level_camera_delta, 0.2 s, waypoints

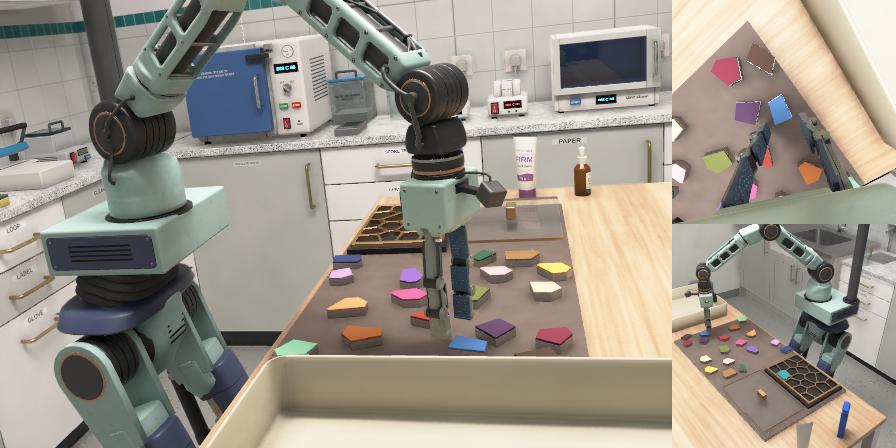R 105 376 850, 1 100 -1, -59 0 -81, 51. Base. Camera 447, -3 27 96, 99 12 0

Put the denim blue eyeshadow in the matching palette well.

R505506499500499500500
